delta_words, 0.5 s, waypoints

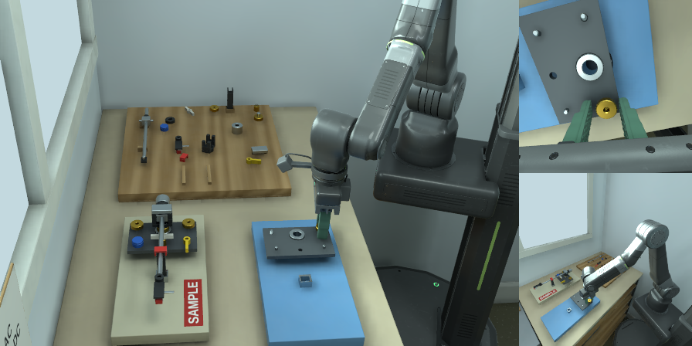R 160 819 1046, 0 100 1, 4 -1 100, 34. Base. Camera 888, 2 55 83, 100 -4 0

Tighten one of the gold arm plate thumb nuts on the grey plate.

R right 0 ccw 68 tipright 1 B500500500
